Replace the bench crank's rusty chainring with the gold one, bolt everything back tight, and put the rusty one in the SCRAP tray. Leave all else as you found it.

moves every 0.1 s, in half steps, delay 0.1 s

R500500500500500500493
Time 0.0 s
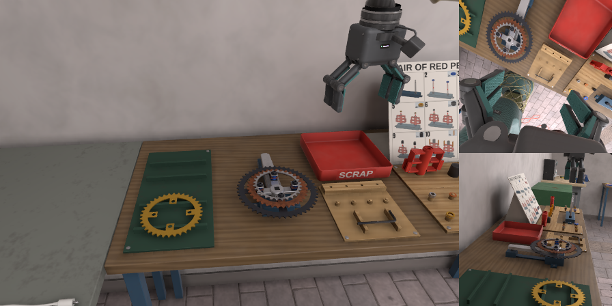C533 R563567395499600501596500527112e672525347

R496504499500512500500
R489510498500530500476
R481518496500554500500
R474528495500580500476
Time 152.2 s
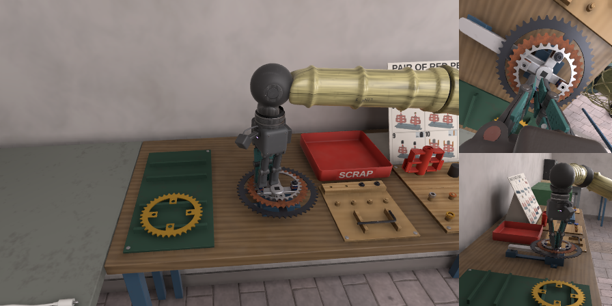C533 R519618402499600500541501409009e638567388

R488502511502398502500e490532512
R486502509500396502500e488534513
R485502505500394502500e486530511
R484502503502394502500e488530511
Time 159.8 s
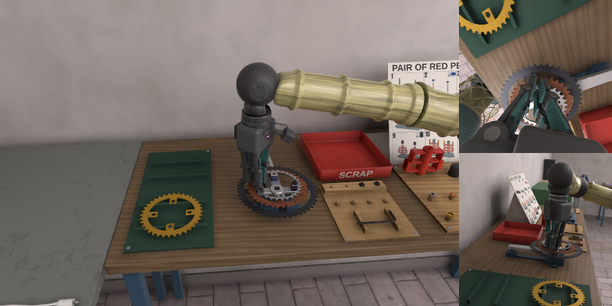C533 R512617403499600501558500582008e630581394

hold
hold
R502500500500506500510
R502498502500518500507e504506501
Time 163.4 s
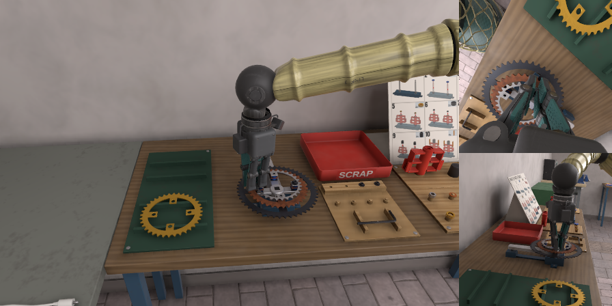C533 R511617398499600501454499589008e627536374

R509502492500398502500
R511502494500390502500
R511502496500392500500
R512502499500392498500
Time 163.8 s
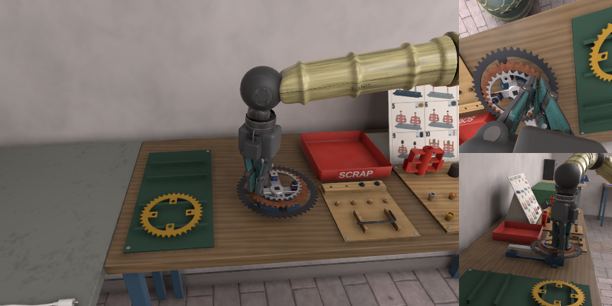C533 R513617397499600501406498535008e632544378

R513502501500392500500e521548522
R513502503500392500500e521550522
R512502508500392500500e516546519
R510502510500394500500e514542517
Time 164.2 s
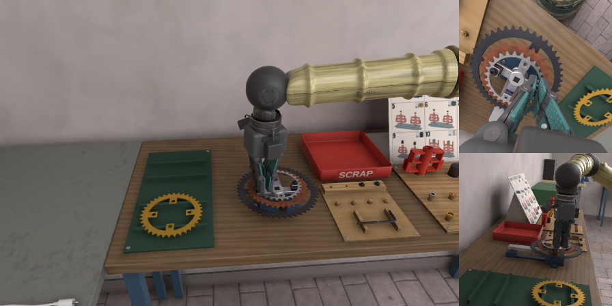C533 R516617397499600501410499457008e636553383

R508502510500396500500e510538516
R507502513502396500500e507536515
R503502514502398500500e505536513
R501502514502398500500
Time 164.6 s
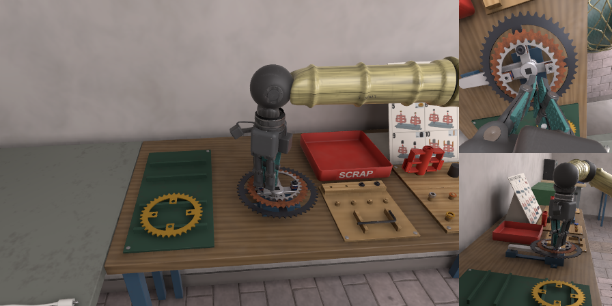C533 R518617399499600501466500406008e638561386

R499502515502398500500
R497502515502396500500
R493502514502396500500e493534514
R490502512502398500500
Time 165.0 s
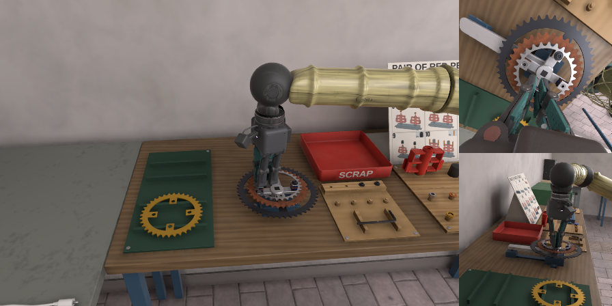C533 R518617402499600500541501409008e638567388

R490502510500398500500
R488502509500398500500
R487502507502398502500e488530511
R487502505502396502500
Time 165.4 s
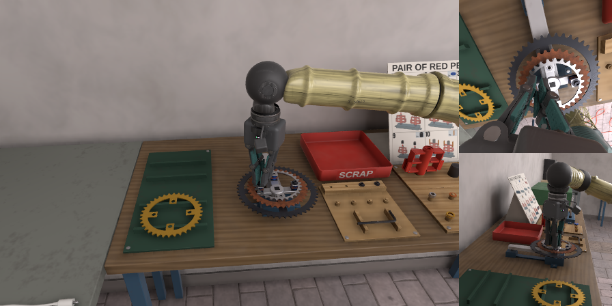C533 R516617404499600500592501462008e636573391

R486502501502394500500
R485500499502394500500
R487498497500394500500e486526509
R487496495500396502500
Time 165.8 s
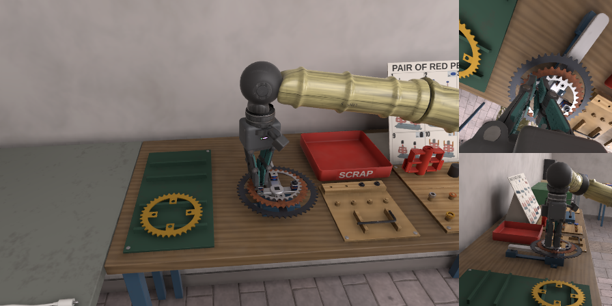C533 R514617404500600501592500539008e633578393

R491496496500430502500
R496496499500470502500
hold
hold
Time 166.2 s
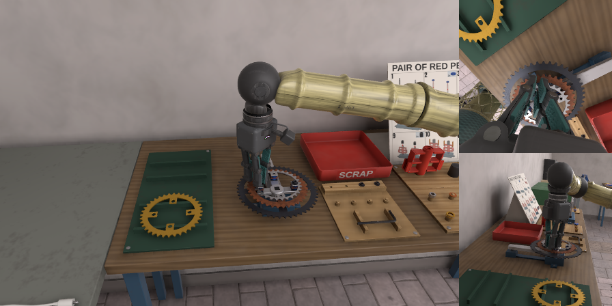C533 R512617403499600500568500573008e631581394

R500498502500506500510
R501498504500518500507
R505498505500552500500
R509498504500584500500e507484494
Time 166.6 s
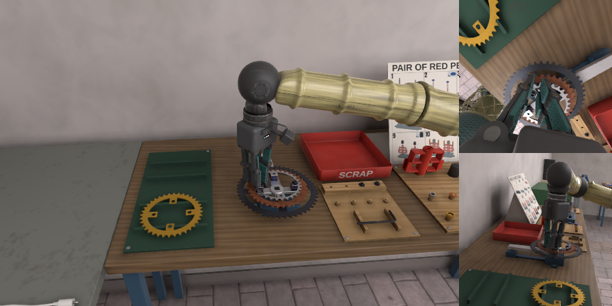C533 R512617403499600500576501565015e631581394

R511498504500598500500e513484493
R511502504500602500500e515482493
R513500501500604500500e517480492
R514498497500604500500
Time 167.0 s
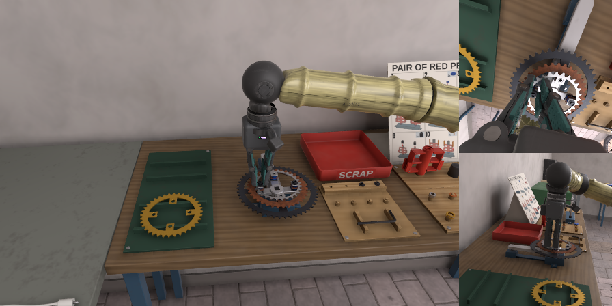C533 R515617404499600501600501497015e634577392

R511500494500602500500
R510500492500602500500
R508500490500602500500e512478491
R508500490500602500500e510480492
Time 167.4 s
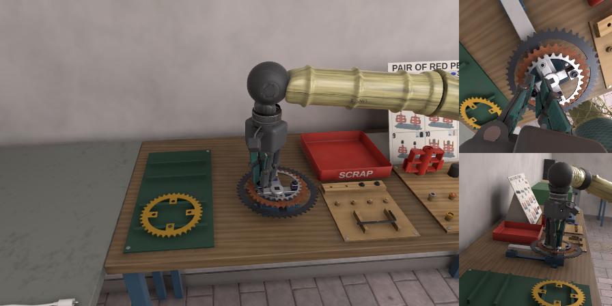C533 R518617403499600501569501427015e637571390

R505502493498580500500
R501500496500538502500
R500502498500508500485
R500502500500494500500
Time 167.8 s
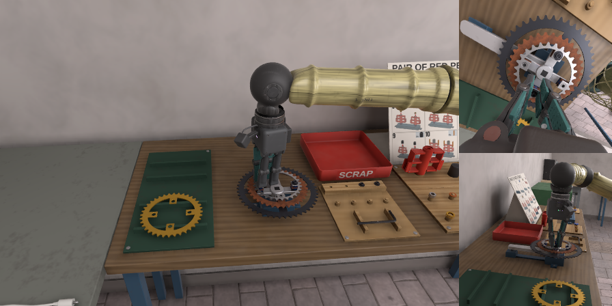C533 R518617402499600501529501404015e638568388

R497502505500470500500
R494502509500434500500
R492502512500408500500
R490502510502398500500e486528511
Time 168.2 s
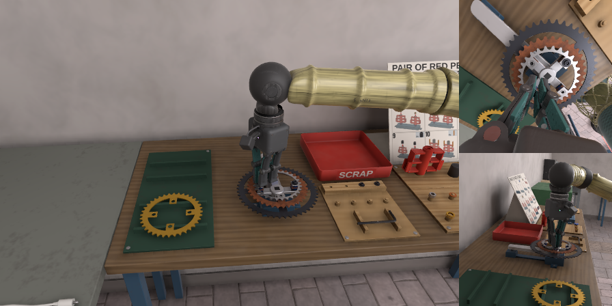C533 R518617403499600500559501419008e638569389

R488502509502398500500e484530512
R487502507500396500500e486528511
R484502503502394502500e484524510
R486502501502392502500e486526509
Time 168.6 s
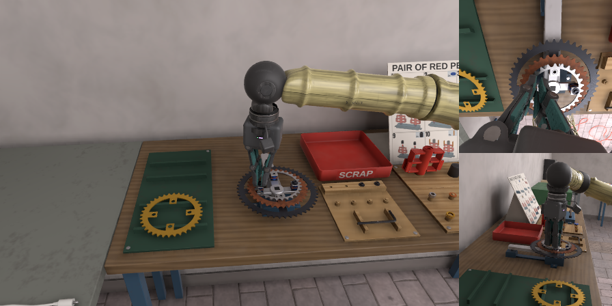C533 R516617404499600500599501483008e635575391

R485502499500392500500e486526509
R487500497500392500500e485520507
R488496492500396500500e487520507
R493496495500430500500
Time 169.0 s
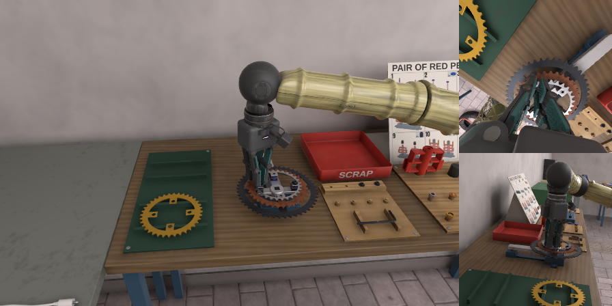C533 R513617403499600501581500559008e632580393

R498498498500472500500
hold
hold
R502482502
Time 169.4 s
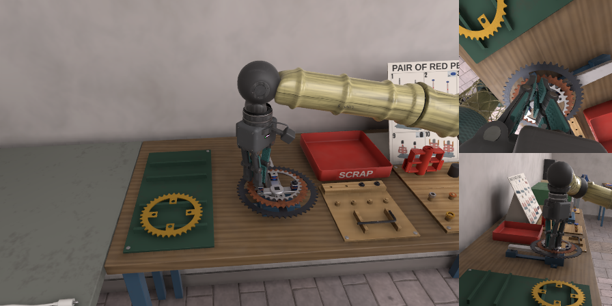C533 R512617403499600500566500575008e631582394

R513466503502504500500
R543470511502516500500
R576488519500526500500e574476480
R602498527498536500500e598474471
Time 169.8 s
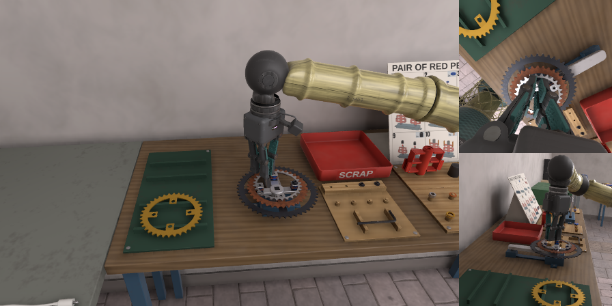C533 R519612405499600501572500570008e634579393

R613498531498542500500e606484467
R617498530500542500500e605498465
R619500532500542498500e601506464
R619500532500544498500e598510461
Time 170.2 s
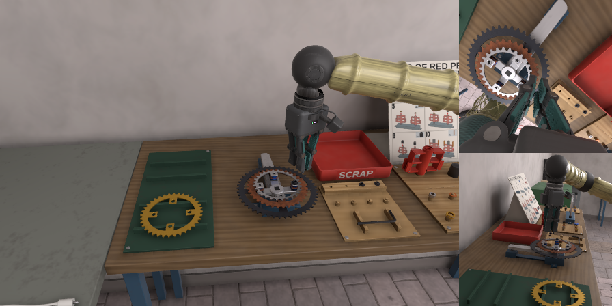C533 R543612411498600501589501545008e657576386

R615500531500542498500e592514460
R606502527500538498500
R591510524500534498500
R558532514500522498500
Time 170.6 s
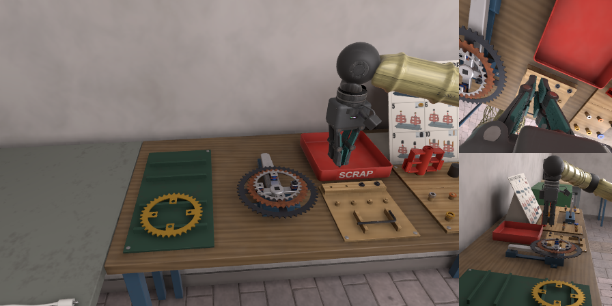C533 R568612418499600501599501516008e677579377

R526556507500510500500
R507566503
R500558500
R498532498
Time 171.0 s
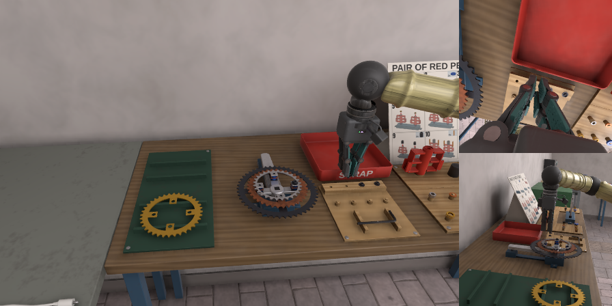C533 R574624420499600501600501508008e684583374

R498510498
hold
hold
hold
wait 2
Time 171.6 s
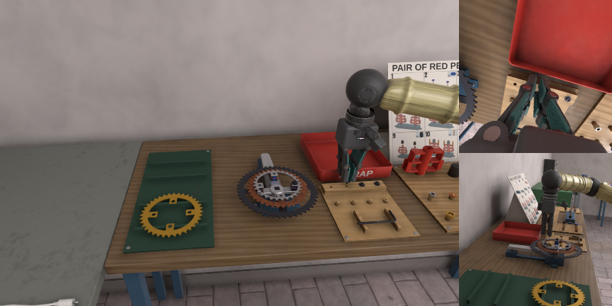C533 R574627419499600501600501508008e685585374

R498498498
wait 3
R500502500
R500506500
R500508500
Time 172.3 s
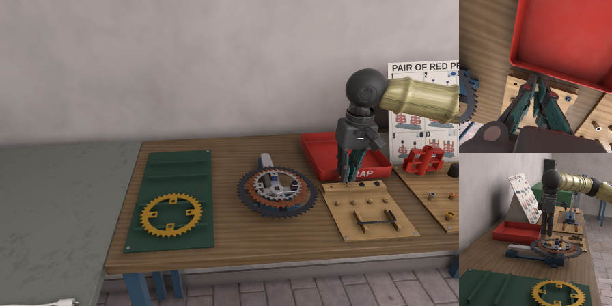C533 R574627419499600501600501508008e685585374

R498510498
R498510498e500510502
R500510500e500512502
R500510500
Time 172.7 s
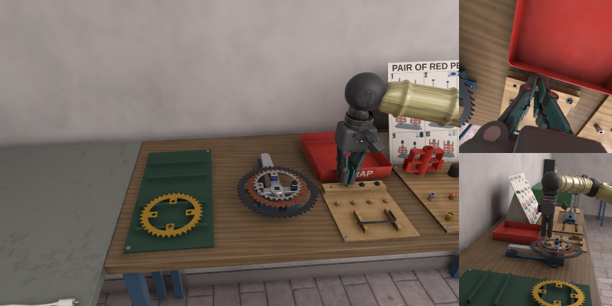C533 R573629419499600501600501508008e685586374

R500510498
R500508498
hold
hold
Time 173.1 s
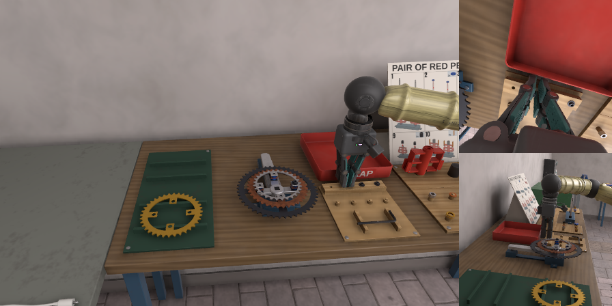C533 R574631419499600501600501508008e685587374

hold
R498498500500500498510
R498496500500500498507
R498498500500500500500
R500494498
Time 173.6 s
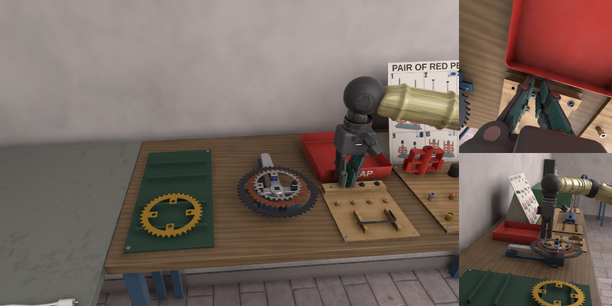C533 R574631419500600501600500508018e685587374

R500474498
R500448500
R500432498
R498430498500504500500
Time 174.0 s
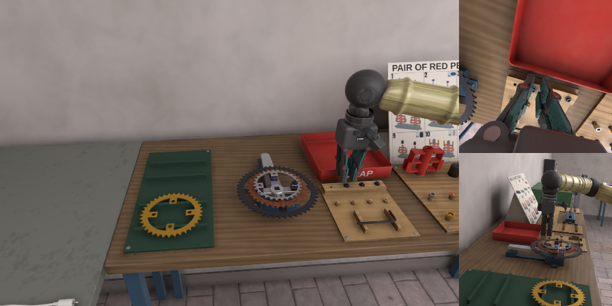C533 R574625419499600501600501508015e684585374

R493446497500516500500
R487466495500532500500e487486505
R479486490500560500500
R473496487500582500500
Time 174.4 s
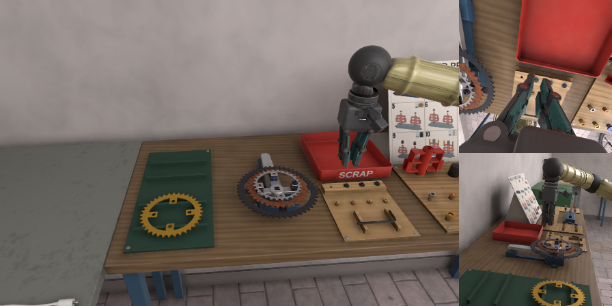C533 R572614419499600501600501496015e682579374

R468500484500592500500
R466498483500596500500e479480507
R466500485500596500500
R466500485500596500500
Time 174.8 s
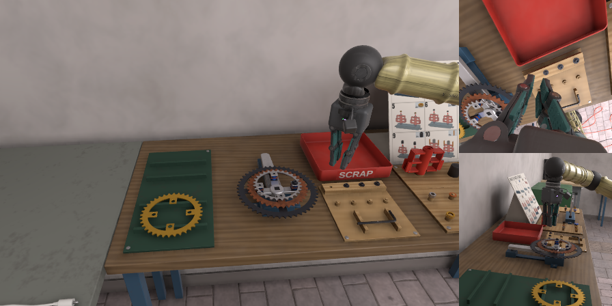C533 R566613415499600501576501435015e678575375

R468500484500596500500
R468498484500598502500e480476502
R468498484500596502500e478476503
R468500484500596500500e476476503
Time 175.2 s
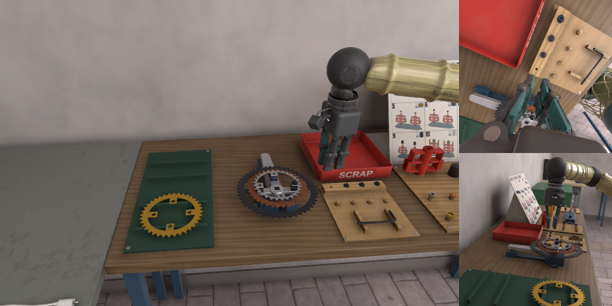C533 R559613412499600501513501401015e673569376

R466500483500596500500
R466500483500598502500
R468498484500598502500
R468498484498596500500e473470500
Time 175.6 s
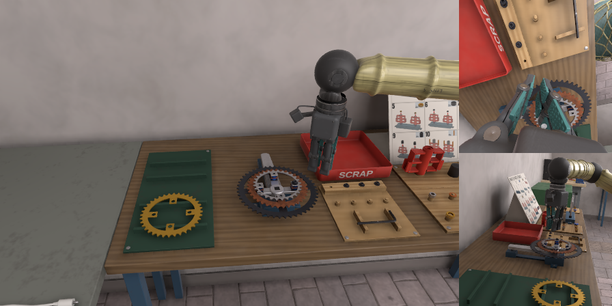C533 R552613409499600501443500418015e668562376

R466498485498596500500e471472500
R466500485500598500500e471466498
R468500484500600500500e470462494
R466500483500600500500e468460493
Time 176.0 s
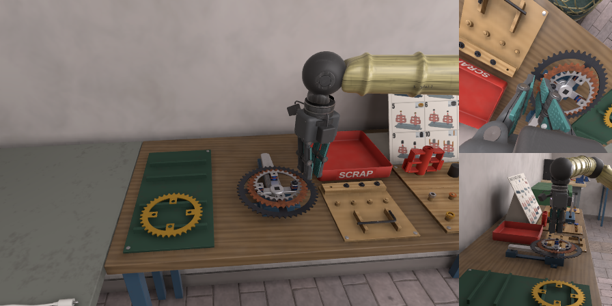C533 R544613406499600501403499477015e661555376

R466500485500600500500e467460491
R466498485500598500500e467458489
R468498484500594500500e467460489
R475498487500578500500
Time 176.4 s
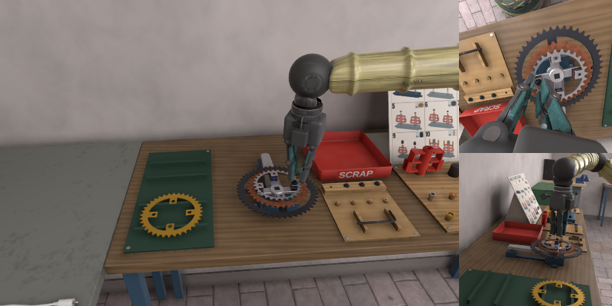C533 R537613402499600500413499550015e654546374

R482498492500554500500
R491500496500530500500
hold
hold
